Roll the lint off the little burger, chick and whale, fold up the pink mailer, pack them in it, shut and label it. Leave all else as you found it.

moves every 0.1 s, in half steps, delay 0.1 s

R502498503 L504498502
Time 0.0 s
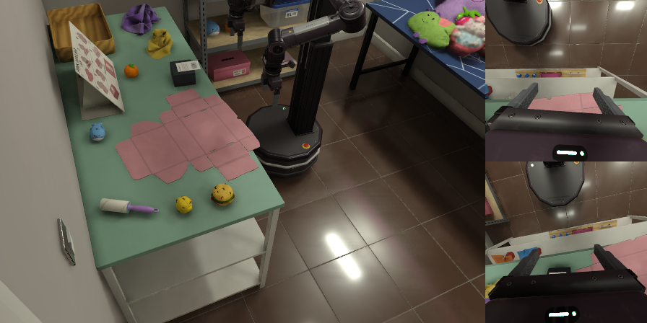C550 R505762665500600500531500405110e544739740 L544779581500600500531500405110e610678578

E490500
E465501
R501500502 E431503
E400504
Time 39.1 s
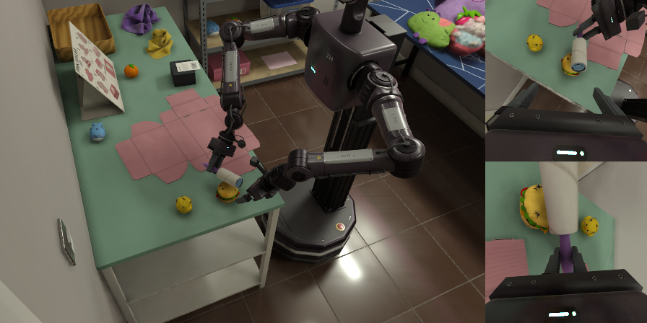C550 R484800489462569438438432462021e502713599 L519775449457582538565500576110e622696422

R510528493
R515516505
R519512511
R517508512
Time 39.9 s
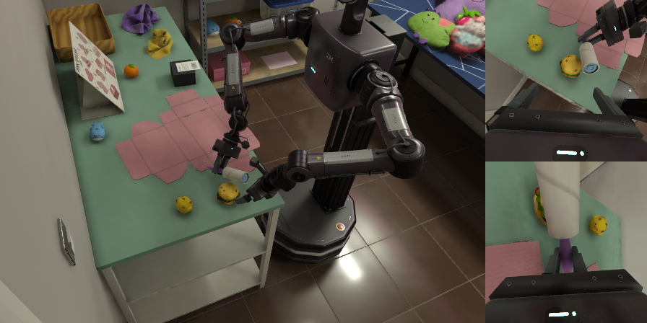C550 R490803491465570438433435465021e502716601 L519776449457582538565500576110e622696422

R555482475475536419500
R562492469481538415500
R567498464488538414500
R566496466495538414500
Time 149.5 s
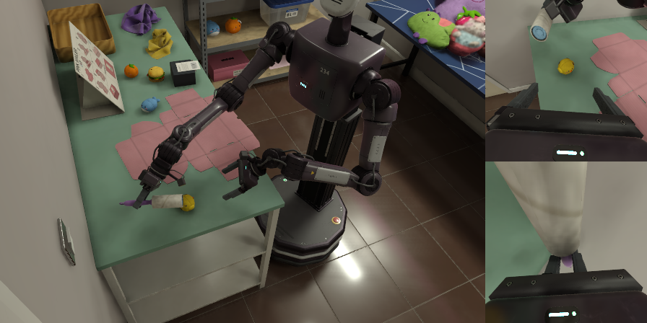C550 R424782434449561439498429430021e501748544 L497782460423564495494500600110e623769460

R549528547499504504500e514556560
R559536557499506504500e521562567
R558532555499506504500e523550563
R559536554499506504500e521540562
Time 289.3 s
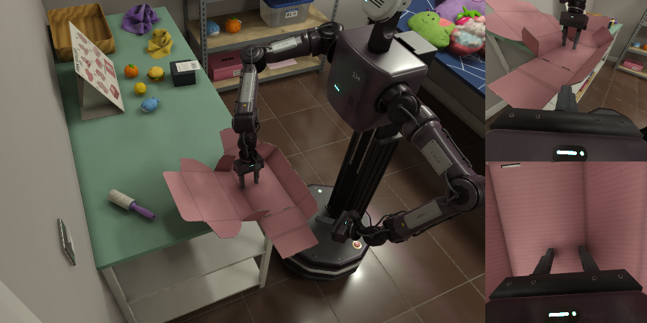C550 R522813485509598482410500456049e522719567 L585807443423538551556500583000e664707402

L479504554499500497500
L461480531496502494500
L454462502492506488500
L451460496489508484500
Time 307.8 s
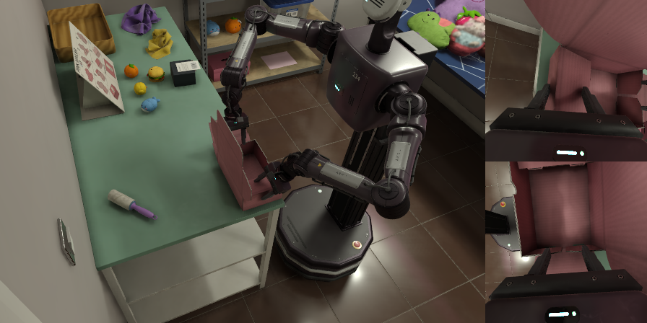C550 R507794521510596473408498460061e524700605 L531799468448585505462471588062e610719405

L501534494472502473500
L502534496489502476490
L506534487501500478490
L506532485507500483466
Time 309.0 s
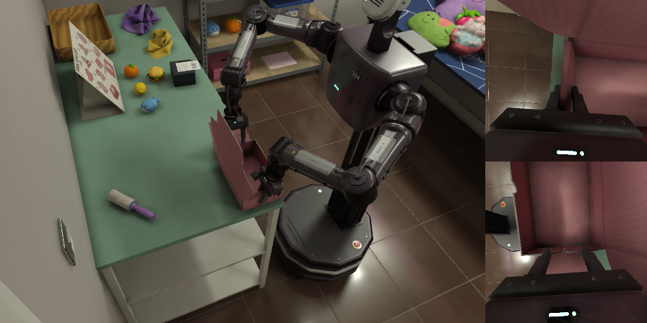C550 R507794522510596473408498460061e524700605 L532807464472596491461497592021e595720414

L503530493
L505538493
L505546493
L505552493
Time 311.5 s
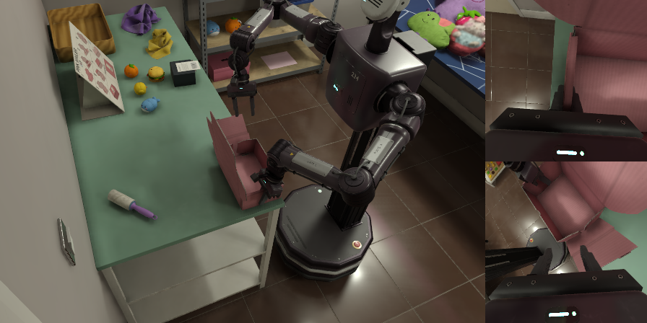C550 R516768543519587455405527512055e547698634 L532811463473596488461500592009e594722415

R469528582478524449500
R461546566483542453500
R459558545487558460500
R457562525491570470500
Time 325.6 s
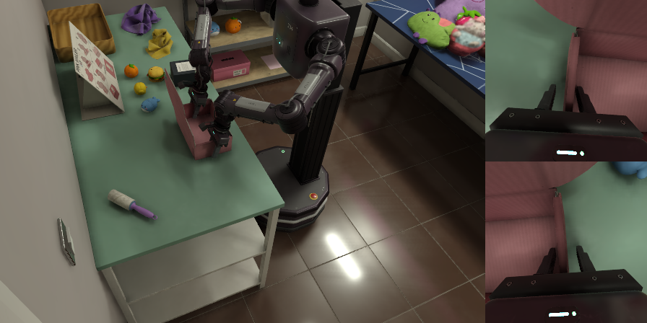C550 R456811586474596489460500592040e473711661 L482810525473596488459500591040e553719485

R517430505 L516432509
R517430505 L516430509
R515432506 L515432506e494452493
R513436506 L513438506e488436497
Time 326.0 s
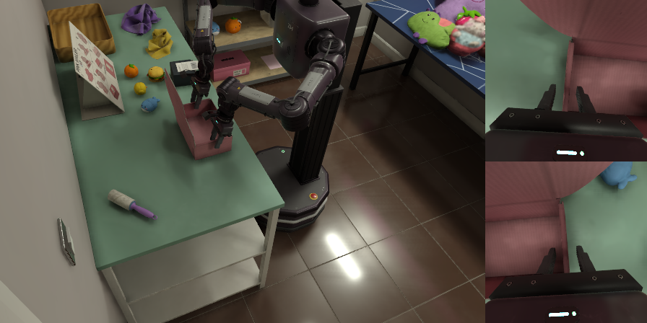C550 R459795587473596488460500592040e473706665 L486795527472595488460499591040e555714483

R509460504 L509460504
hold
hold
hold
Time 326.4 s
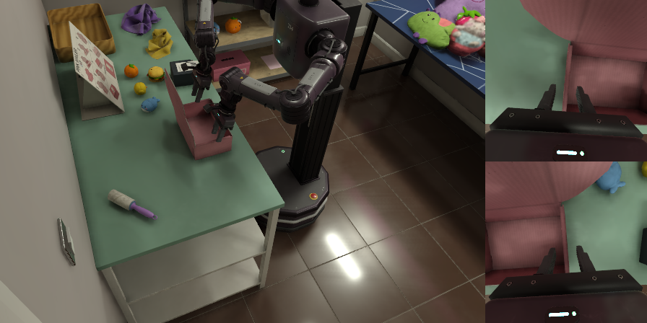C550 R461789588473596488460500592040e473702666 L487789527473595488459500591040e554706482

hold
hold
R504498502 L504498502
R505498504 L504496502
Re498492499
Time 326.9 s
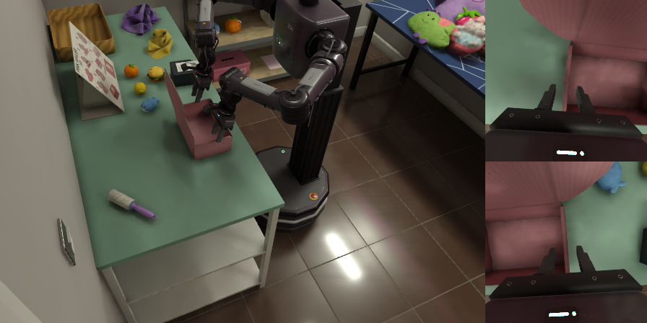C550 R461789588473596488460500592040e473702666 L487789527473596488460500591040e554706482

hold
hold
hold
R459492524500482500540 L510488493529514504494
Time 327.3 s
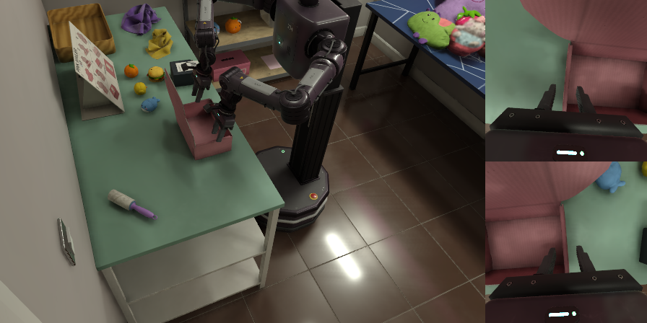C550 R461789588473596488460500592040e473701666 L487789527473596488460500591040e554706482

R419486545497462501540 L515474485557526510500
R406482550497456501540 L517458477564532517500
R406484544497456503540 L513448480563536525500
R405486537495454502540 L507442475560538533500
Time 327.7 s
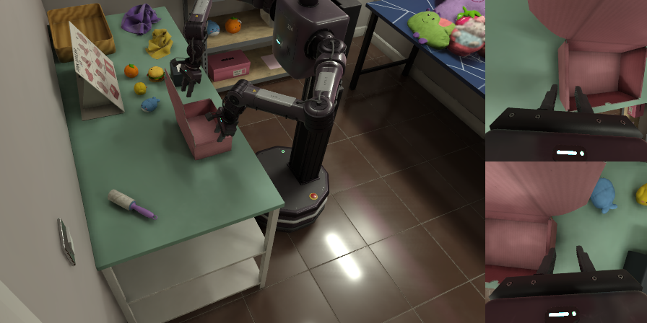C550 R450787594476596483444501583040e476699678 L489785525469594517471474592034e576707474

R404490534496454505540 L503436469556540537500e567494497
R405490528495456507537 L498434460551546544500
R408490525495458507500 L494436454541550551500
R410492517495464507500 L493446442523556556500
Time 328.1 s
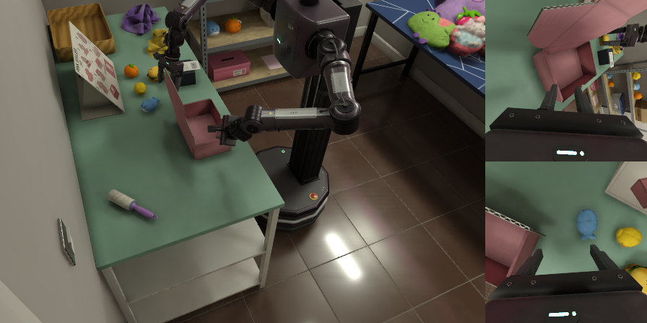C550 R426784603482594471418501557102e478698682 L490771518462563568516432572034e592706472

R416494511496474505500 L491458431502562560500
R450496509 L491478426473558552500
R485496504499496502500 L492494429447552540500
L500504435432544525500
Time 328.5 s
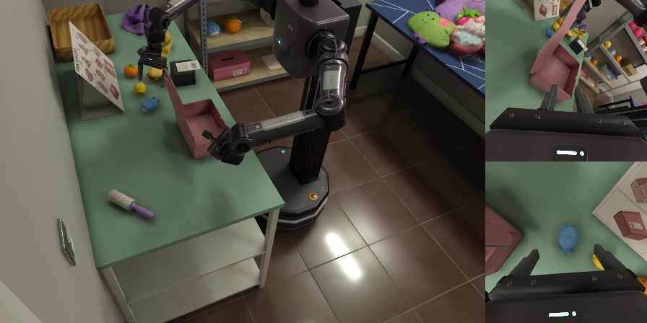C550 R409783605486593465408501539110e475698676 L488763502474548584568448551034e578701473

R505496504 L503506438426538514500
L502508440426534505500e452422529
L501506444430530500500
L500502465455518498500
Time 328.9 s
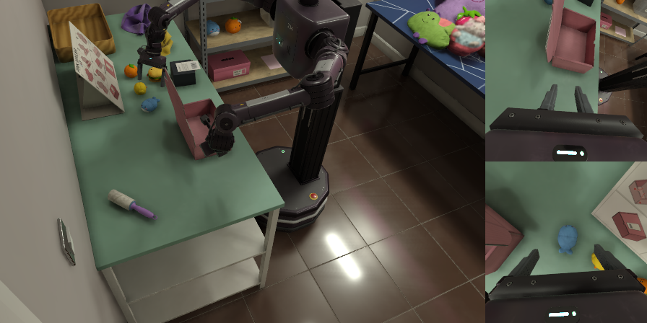C550 R409783606485593465408500539110e476698676 L487764488487582556588483544034e567683478

L501500487
hold
hold
hold
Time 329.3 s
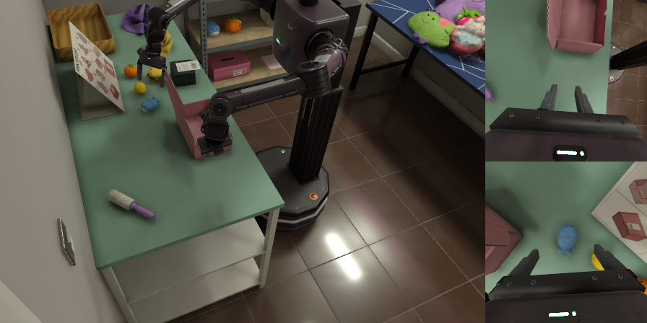C550 R409783605486593465408500539110e476698676 L487764484492592540591491540034e564678480

hold
R498542490500526500500 L503498503
R494584480500546500500
R491602472500532500500
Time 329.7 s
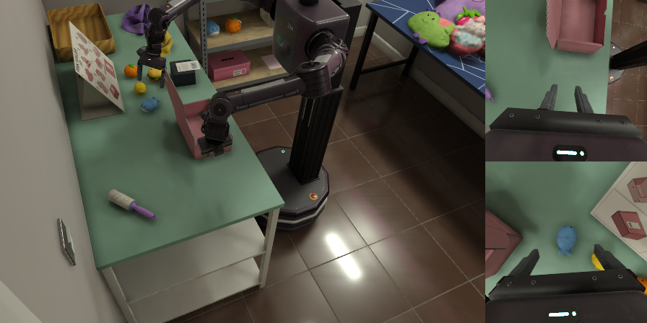C550 R408784605484593466409500541110e475700675 L487764484492592539591491540034e564678480

R484594471500512500500
R488572477
R493544486499500502460
R498518495499500502460
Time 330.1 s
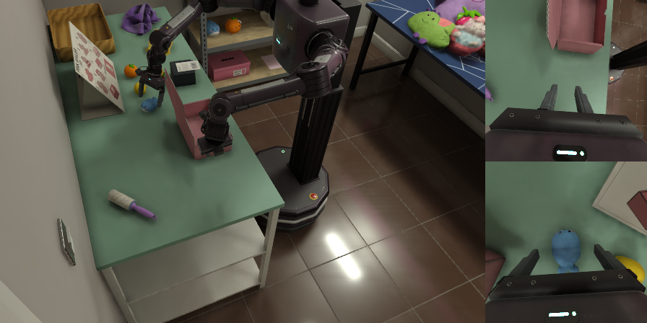C550 R405805599479593470419501558110e473710664 L487764484492592539591491540034e564678480

R502504501499500502460
hold
R504498502500500500460
R502498501500500500467
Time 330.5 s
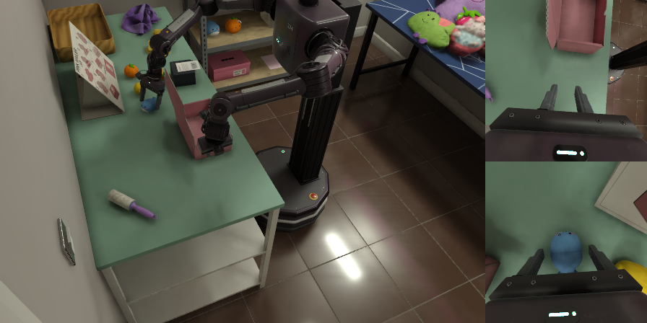C550 R405809598478592469419500558082e473712663 L487764484492592540591491540034e564678480

hold
hold
hold
hold
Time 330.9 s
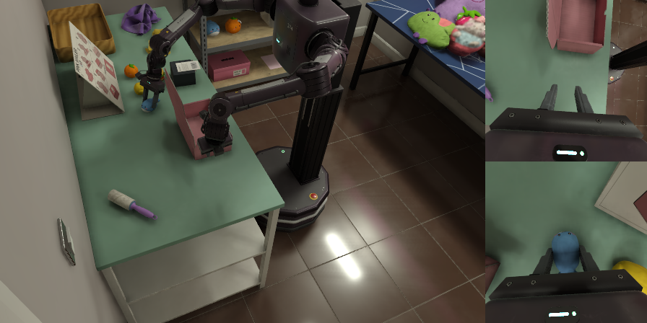C550 R404809598478593469419500558049e473712663 L487764484492592540591491540034e564678480

hold
hold
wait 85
R504452502497498497500
R506404501494494493500e494448513
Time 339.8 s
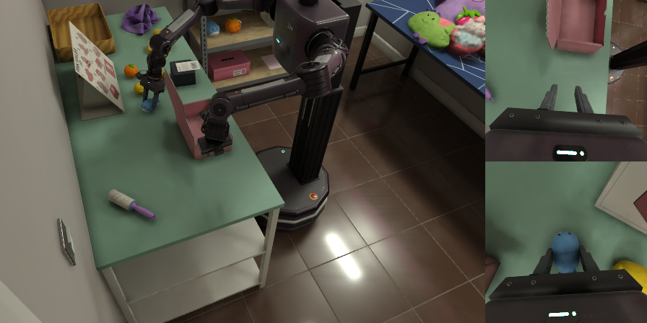C550 R405809598478593469419500558049e473712663 L487764484492592540591491540034e564678480

R506384501490488489500e497444512
R513386501485482485500
R518388499484482486500
R523390497487486490500
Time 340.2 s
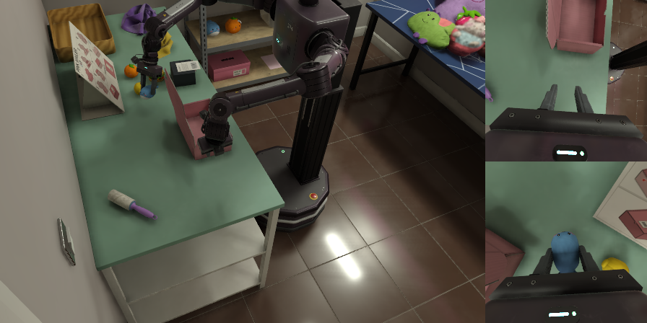C550 R406787598488591461415511551049e473701668 L487764484492591540591491540034e564678480

R534392493491488492500
R543394491493490495500
R554402487497494501500
R563410482501498507500
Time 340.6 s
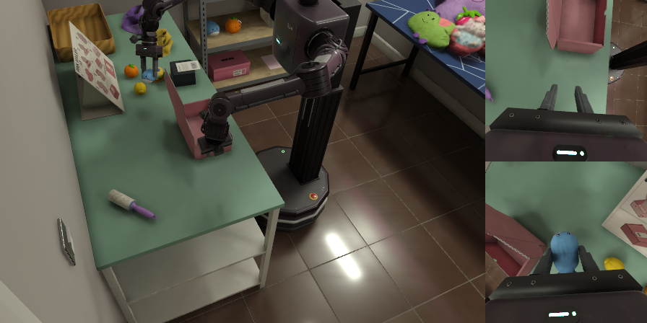C550 R412763596497588453411519542049e475692674 L487764484492592540591491540034e564678480

R571424477508500512500
R577442473513504519500
R583474464518504523500
R588506460521504522500e493480475
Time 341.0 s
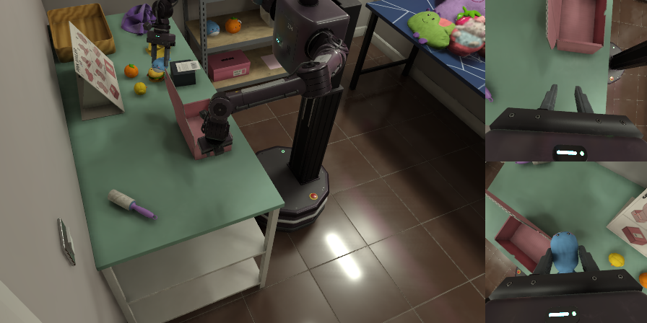C550 R427747591488590458410508543049e479686681 L487764484492592540591491540034e564678480

R584538458517498516500e486490461
R575560459512492507500e483506460
R570576461504488500500e482522462
R567578462499484493500 L501498503
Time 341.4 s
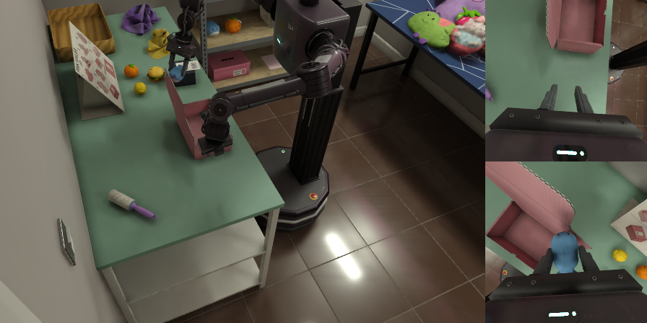C550 R443752583477592469410492543049e477684675 L487764484492591540591491540034e564678480

R567580462494480489500
R564580463492480488500
R544590474495486491500
R521598487
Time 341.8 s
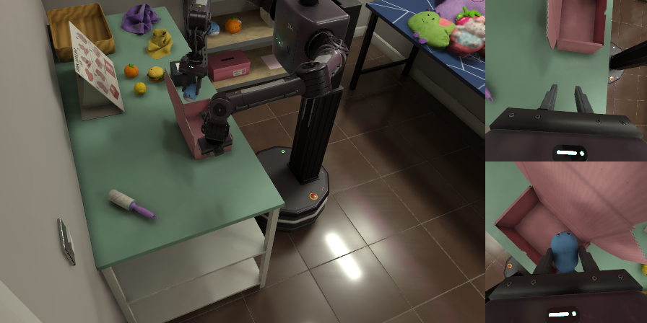C550 R459772573488593465404499529049e474692670 L487764484492592540591491540034e564678480

R508590497
R501570503
R500538504e499512488
R503510503e499498493
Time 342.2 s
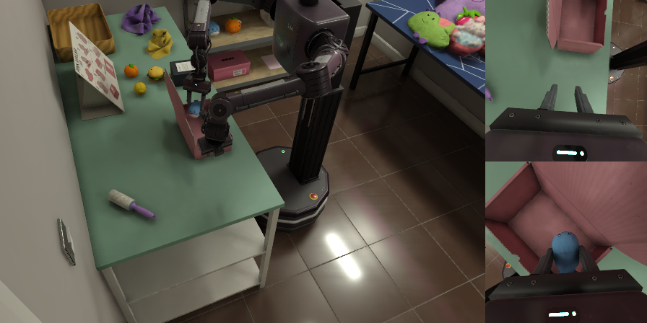C550 R462791571490593464404500527049e473702666 L487764483492591540591491540034e564678480

Re499498497
hold
hold
hold
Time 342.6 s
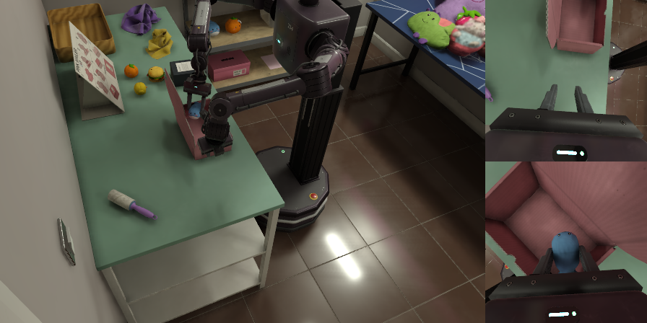C550 R462793571490593464404500527049e473701666 L487764484492591540591491540034e564678480

hold
R501498503
hold
hold
R499498502
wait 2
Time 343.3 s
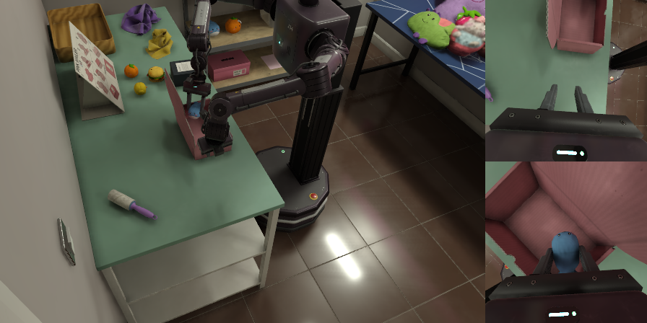C550 R462792571490593464404500527049e473701666 L487764484492591540591491540034e564678480

hold
hold
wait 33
R503514503
R503534503
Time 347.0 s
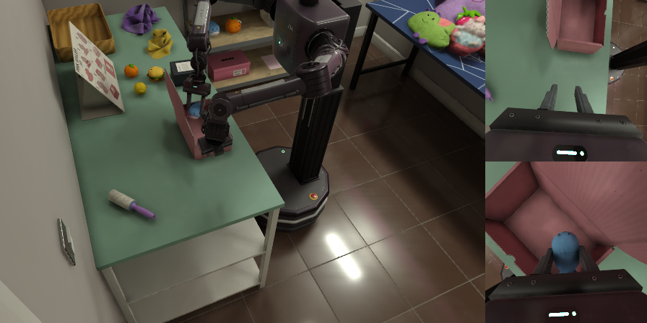C550 R462792571490593464404500527049e473701666 L487764484492591540591491540034e564678480

R501556503
R499566502
R501552503
R502530501499500502528
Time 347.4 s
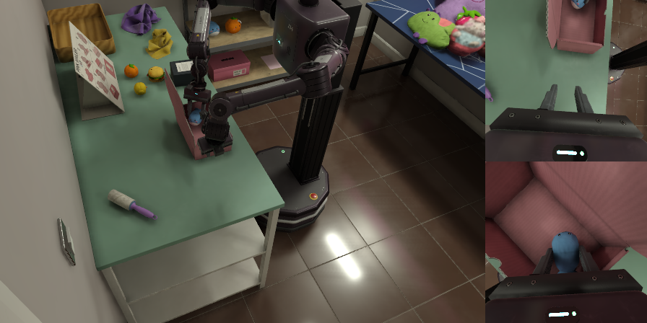C550 R462804571490593464404500527049e473707664 L487764483492591540591491540034e564678480

R502510501
R503502503
hold
hold
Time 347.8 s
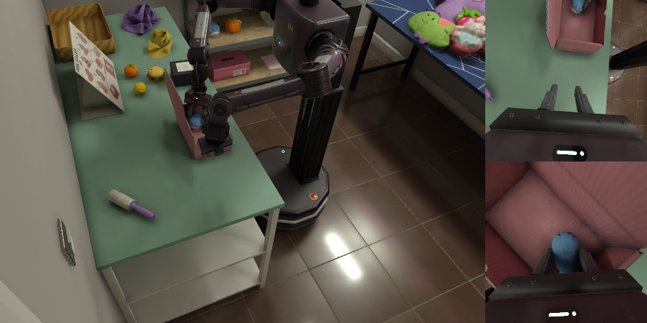C550 R462808571490593464404500527049e473709663 L487764484492591540591491540034e564678480

hold
hold
hold
hold
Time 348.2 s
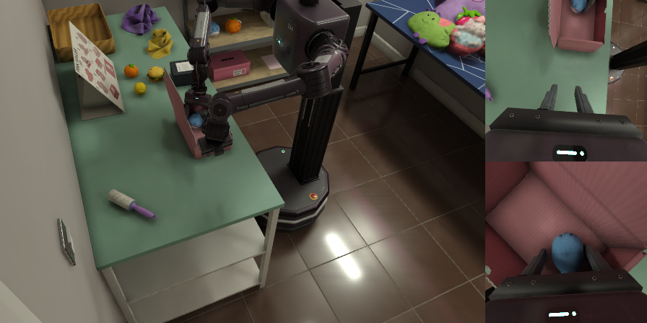C550 R462808571490593464404500527077e473709663 L487764483492591540591491540034e564678480

hold
R501492503
R501464503
R502440501
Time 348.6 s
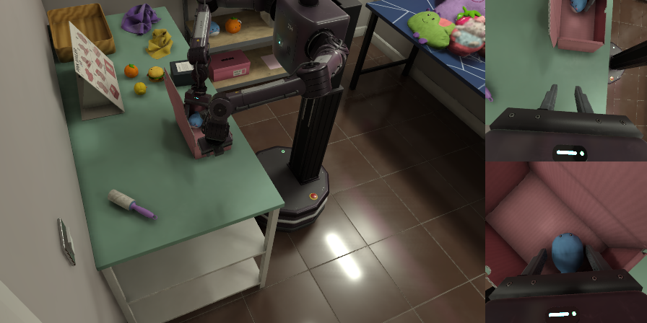C550 R462807571490593464404500527077e473709664 L487764483492591540591491540034e564678480

R502454501
hold
hold
hold
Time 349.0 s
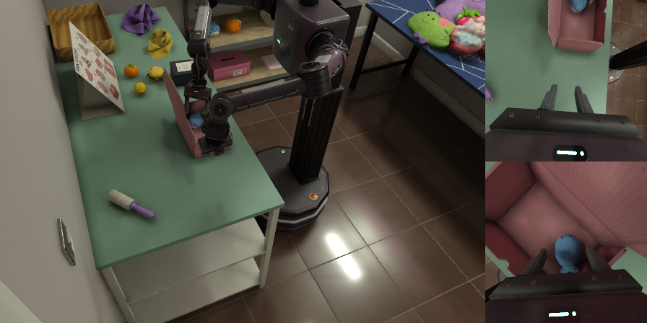C550 R462799571490593464404500527077e473705666 L487764484492591540591491540034e564678480

hold
R501476503
R501452503
R502444501
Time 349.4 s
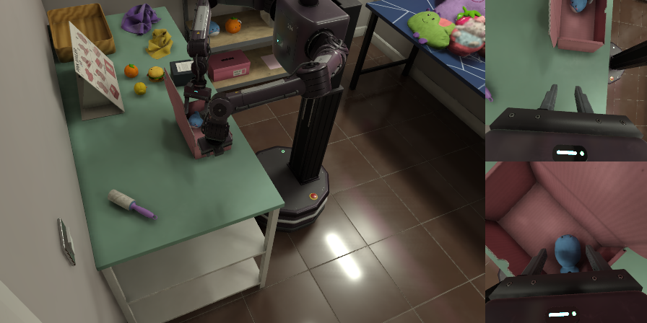C550 R462799571490593464404500527077e473704666 L487764484492591540591491540034e564678480

R499448508501502498533
R476466544503512497500
R450484583504520495500e516484553
R440492602505524493500e521486562
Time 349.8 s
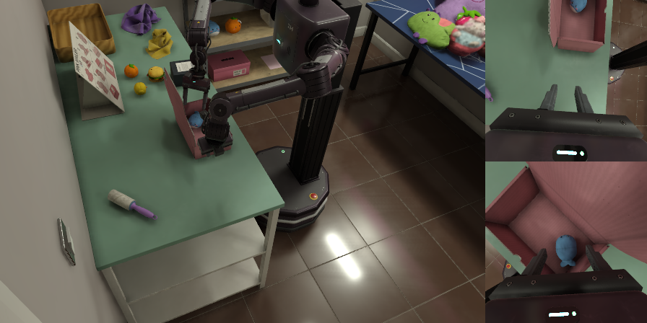C550 R460787575489593465405500531077e474700670 L487764483492591540591491540034e564678480

R441494605507526494500e522492555
R442494603507526494500e522496549
R442492601506526496500e523494543
R442494601506526496500
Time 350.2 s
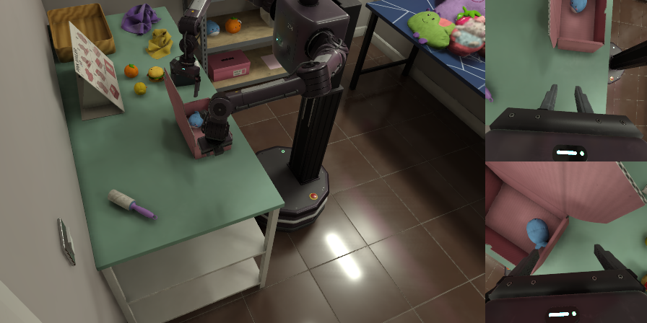C550 R448786594488595471411503546110e479697684 L487764484492592540591491540034e564678480

R441492601506526496500
R441492601506526496500
R442494601505526498500
R442492601505526498500
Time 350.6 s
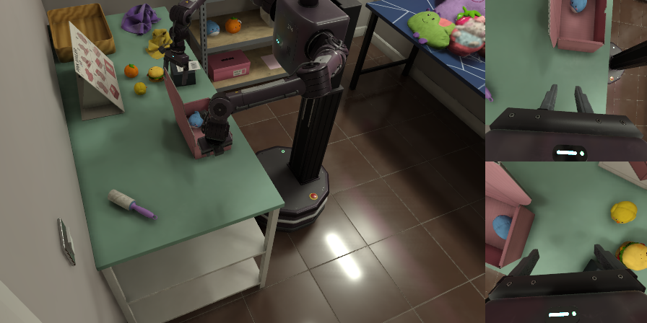C550 R433784619486597478424503565110e484697693 L487764484492592540591491540034e564678480

R442492601507526499500e507492510
R443492600507526499500
R443492600504524500500
R443494600504518500500
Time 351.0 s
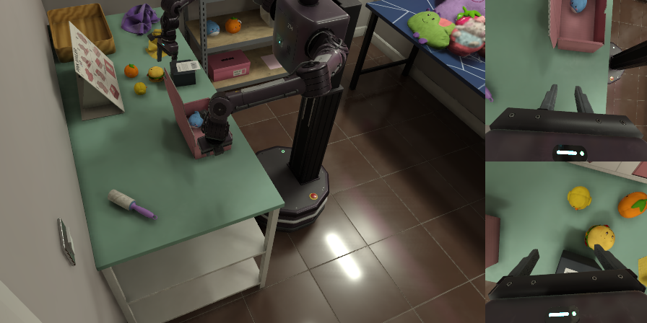C550 R420783641484598485438501579110e487696697 L487764484492592539591491540034e564678480

R446492592502510501500
R469494556
hold
R503498499502500501500
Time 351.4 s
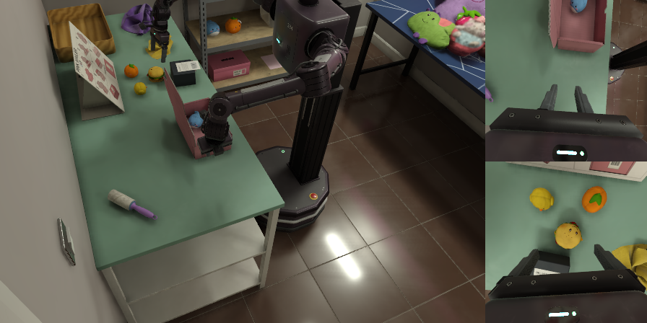C550 R409782660483598488446501584110e488696697 L487764484492592539591491540034e564678480

hold
R501504498
R494542499
R487582499
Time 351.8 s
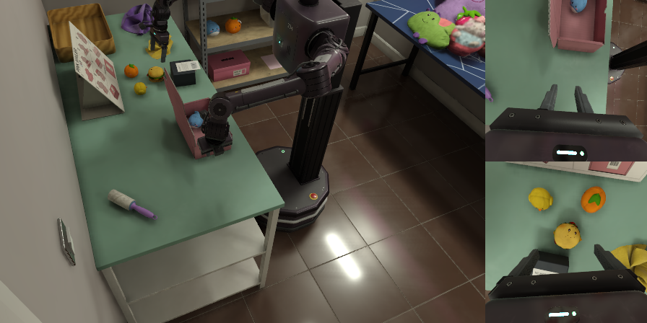C550 R409782660482598488445500584110e487696697 L487764484492592539591491540034e564678480

R483600495
R484598491
R491574492
R494546493
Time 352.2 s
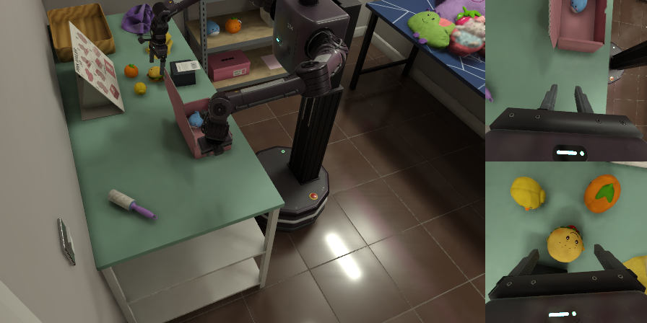C550 R405800659483598489446500584110e482704689 L487764484492592539591491540034e564678480

R500518496
hold
hold
R502498501500500500460
